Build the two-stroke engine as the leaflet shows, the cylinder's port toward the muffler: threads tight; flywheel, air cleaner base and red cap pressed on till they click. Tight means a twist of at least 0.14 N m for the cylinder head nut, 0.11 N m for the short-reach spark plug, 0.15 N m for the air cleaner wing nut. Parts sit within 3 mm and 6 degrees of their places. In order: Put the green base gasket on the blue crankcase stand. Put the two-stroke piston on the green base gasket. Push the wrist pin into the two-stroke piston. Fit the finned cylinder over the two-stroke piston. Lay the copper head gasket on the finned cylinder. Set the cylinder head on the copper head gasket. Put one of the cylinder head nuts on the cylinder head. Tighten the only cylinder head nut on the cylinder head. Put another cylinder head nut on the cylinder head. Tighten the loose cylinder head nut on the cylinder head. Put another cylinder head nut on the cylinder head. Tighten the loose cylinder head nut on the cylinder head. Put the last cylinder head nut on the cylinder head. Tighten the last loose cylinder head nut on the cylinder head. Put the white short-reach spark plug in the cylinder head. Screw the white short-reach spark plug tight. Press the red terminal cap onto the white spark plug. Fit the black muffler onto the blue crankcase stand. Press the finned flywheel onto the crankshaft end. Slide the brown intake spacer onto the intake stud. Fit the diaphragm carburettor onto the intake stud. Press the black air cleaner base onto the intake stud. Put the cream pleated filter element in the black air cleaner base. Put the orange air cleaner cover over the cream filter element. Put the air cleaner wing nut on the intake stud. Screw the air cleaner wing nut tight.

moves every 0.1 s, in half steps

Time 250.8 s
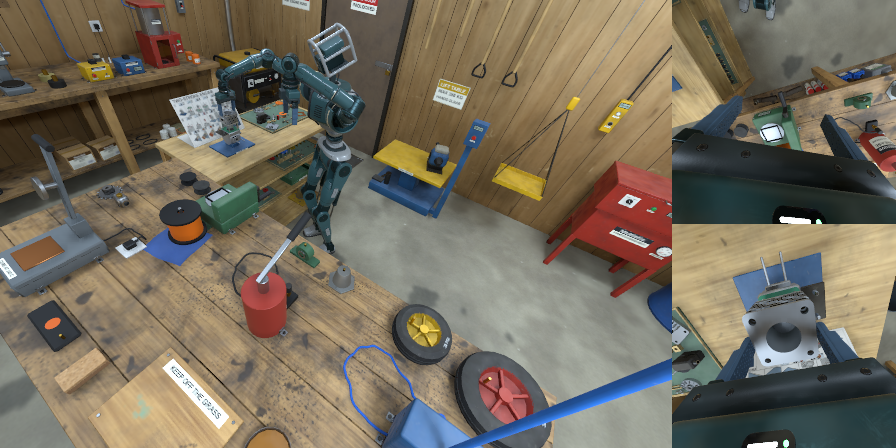C544 R358705679498600501442500419084e415632727 L470641546500600500542500409110e536620544

R499528502
R499532502
R498530499
R499530502
R501528503
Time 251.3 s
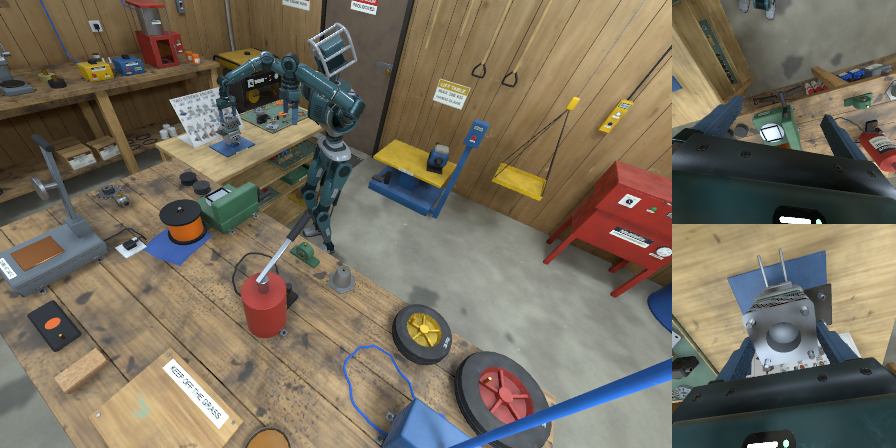C544 R359715679498600501442499419084e414636726 L470641546500600500542500409110e536620544

R501518503
R501506503
R499500502
hold
hold
R499500502500500500516
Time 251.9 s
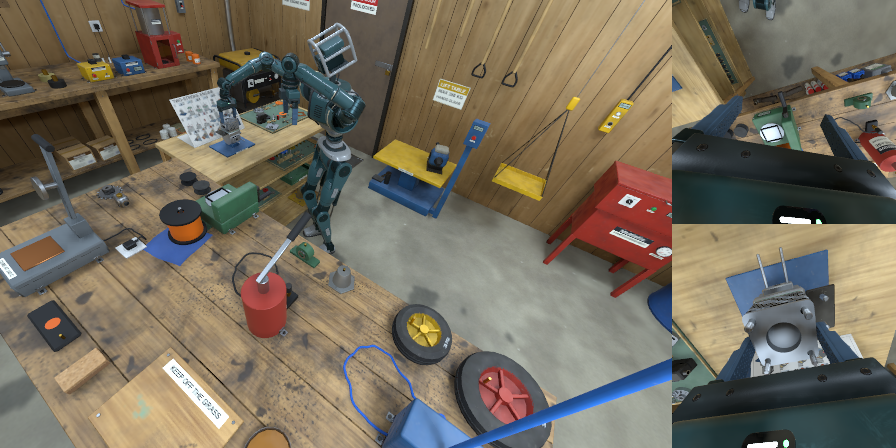C544 R359716679498600501442499419084e413637726 L470641546500600500542500409110e536620544

hold
hold
hold
hold
hold
hold
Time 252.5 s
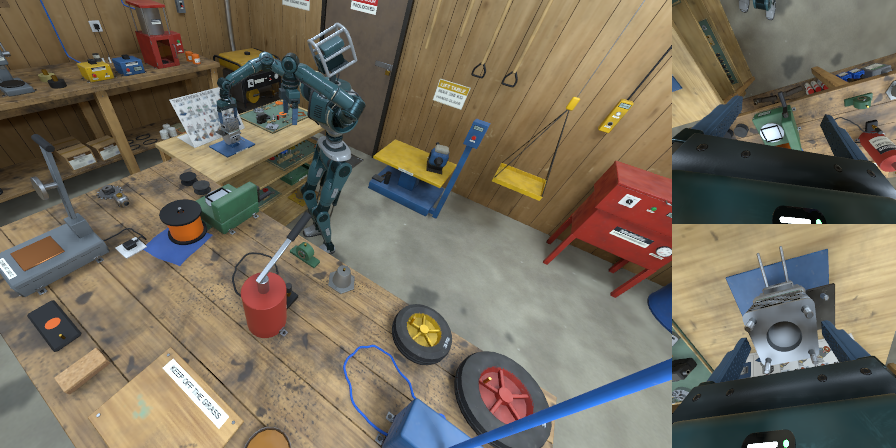C544 R359716680498600501442499419100e413637726 L470641546500600500542500409110e536620544

R502478501
R502456501
R500442500
R500440500
R500448500
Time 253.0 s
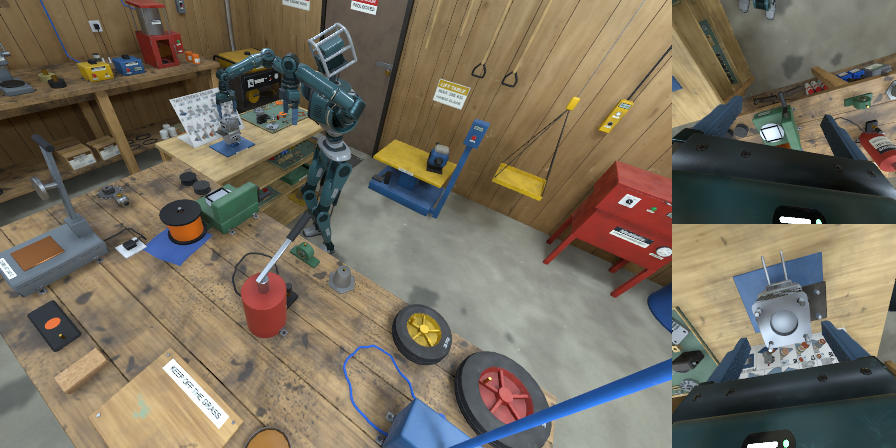C544 R359704680498600501442499419100e415632727 L470641546500600500542500409110e536620544

R500462500
R500480500
hold
R500500500
hold
B500500499
B500500489
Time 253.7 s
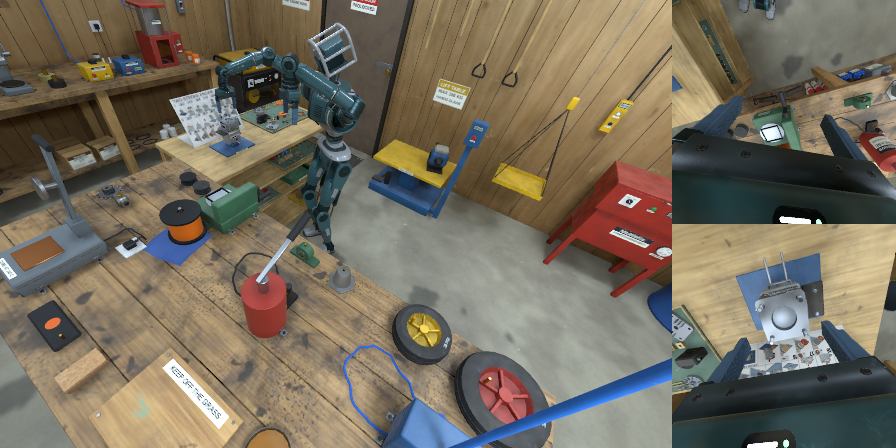C544 R359700680498600501442499419100e416630727 L470641546500600500541500409110e536620544

R500500500 B500500471
B500500455
B500500449
B500500453
B500500467
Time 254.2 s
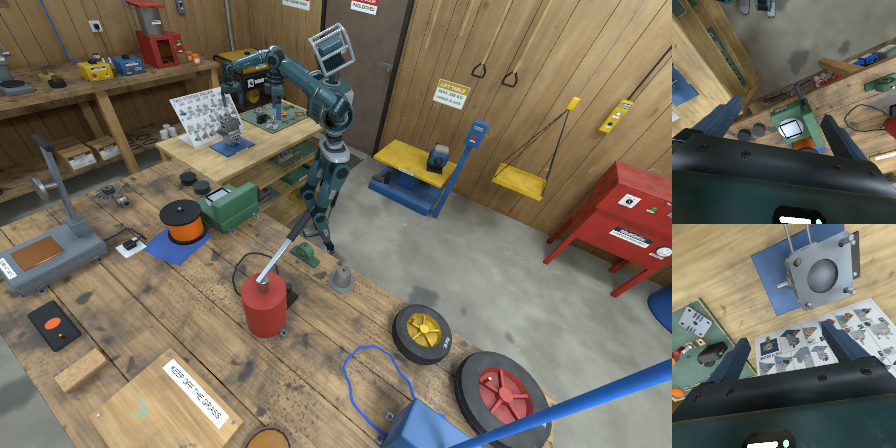C544 R362700704498600501430499428100e426630742 L452641555500600500528500404110e518620543

B500500485
hold
hold
hold
hold
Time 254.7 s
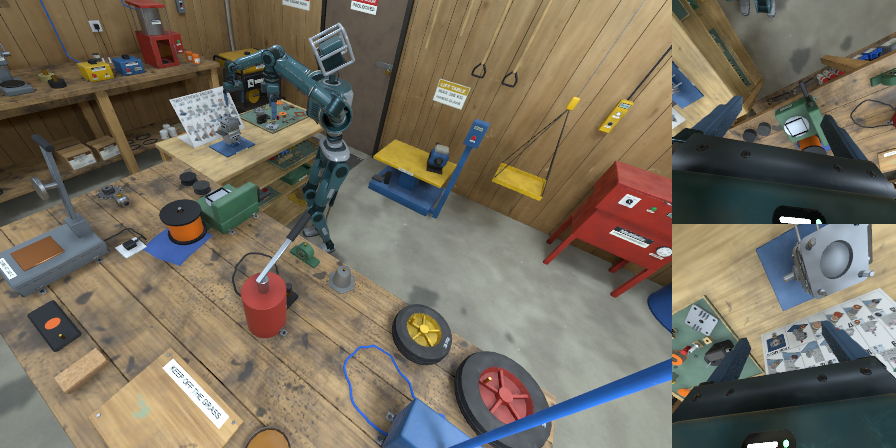C544 R363700708498600501429499430100e428630744 L449641557500600500525500403110e515620543

hold
hold
R500498506500502500500
R498494518499504502500
R496490534499508502500e509504526
R496488547499512502500e510508535
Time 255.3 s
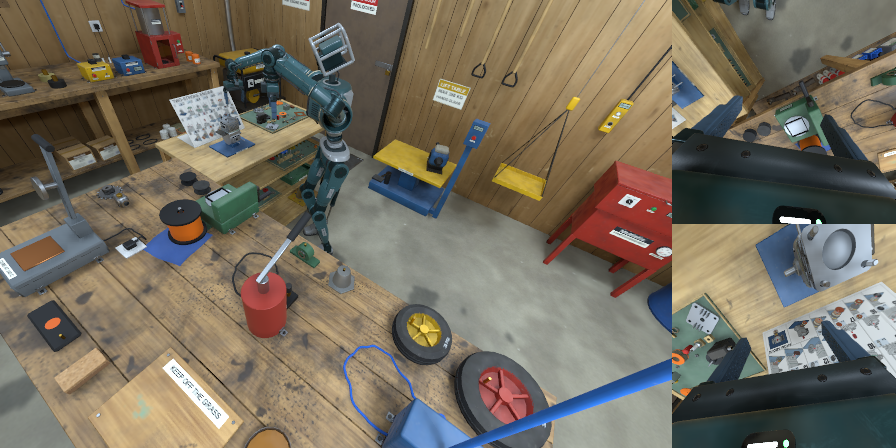C544 R363699712497600501426499432100e429630747 L449641557500600500525500403110e515620543

R496488560499514502500e516510543
R499484571499518504500e520508548
R501482582498522506500e526510556
R504482594498524506500e531514562
R507482603500526506500e536518566
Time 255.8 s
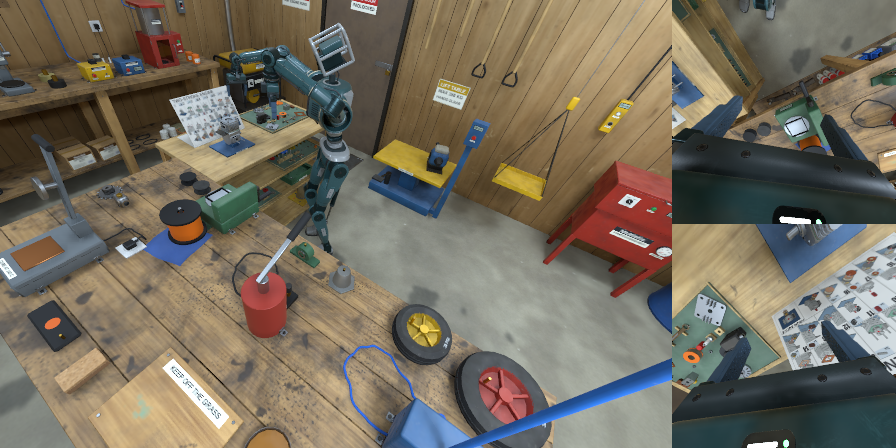C544 R363695732493600500416495447100e435633761 L449641557500600500525500403110e514620543

R515486614500530506500e543526570
R521488620498532506500e549530570
R529492627498536506500e556536570
R536496631498538506500e563540568
R548502635498540506500e566546565
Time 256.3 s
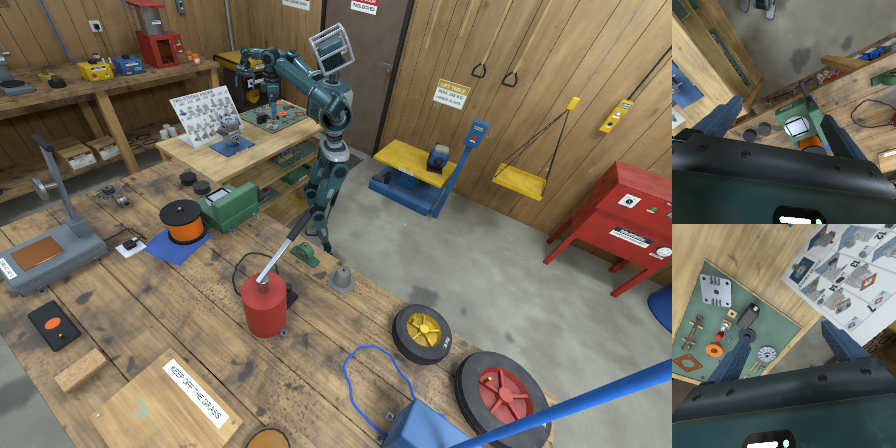C544 R369692765488599502404489476100e449641780 L449641557500600500525500403110e515620543

R558508636498542506500e573552561
R567516634496546505500e579556554
R577524629496546505500e577562547
R585532623497548503500
R594538615496548501500
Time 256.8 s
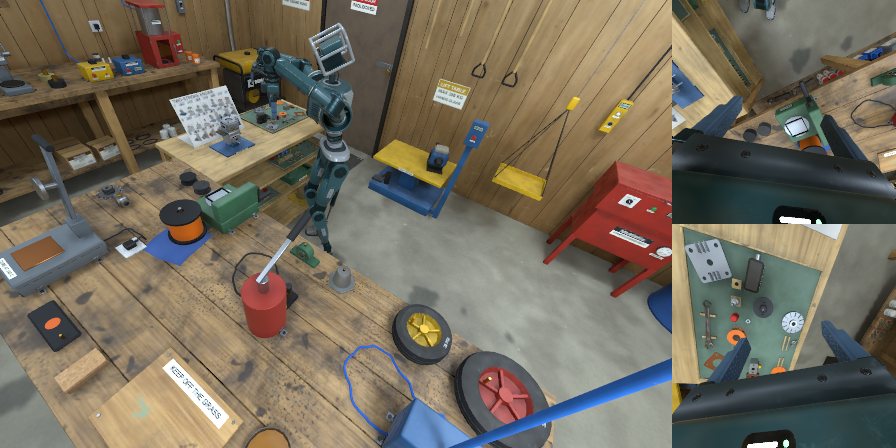C544 R388696800484599505403483518100e471658794 L449641557500600500525500403110e514620543

R601546605496548499500
R605552594496548499500e581570511
R608556582494550498500e577566503
R612560571495548496500e571568495
R610562558494544494500e565568487
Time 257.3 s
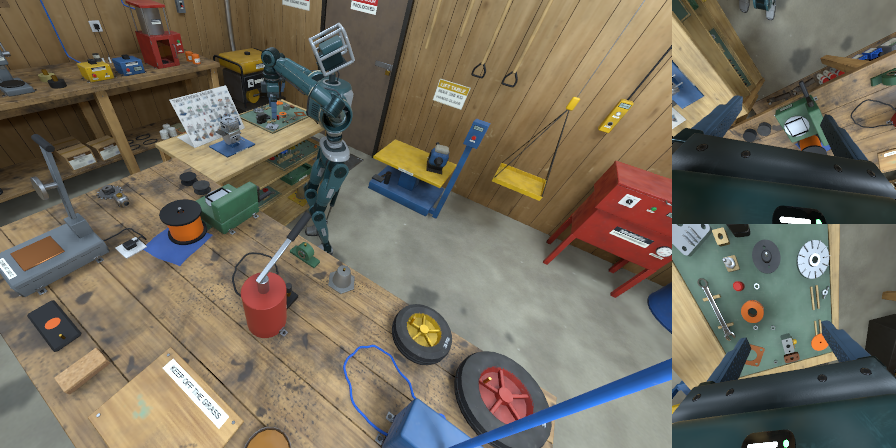C544 R417710825487599506421486560100e492677796 L449641557500600500525500403110e514620543

R605562546494542494500e558564483
R601560534494540494500e553558479
R595558524494536492500e548554475
R586554514494534492500e541546475
R577548508494530494500e537540476
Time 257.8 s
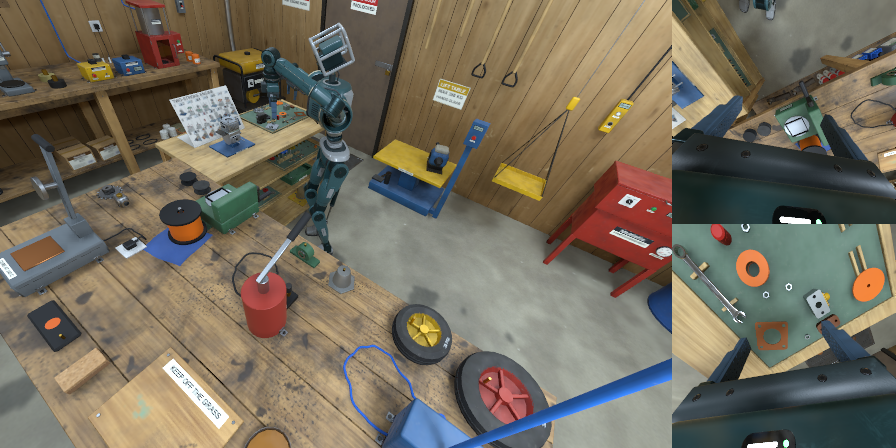C544 R444726833495600503447494585100e506693790 L449641557500600500525500403110e514620543

R566542504495524494500e531536476
R554534500495520494500e523528480
R540526498497516495500e517520485
R528518498497510495500e512514489
R517510499499506497500
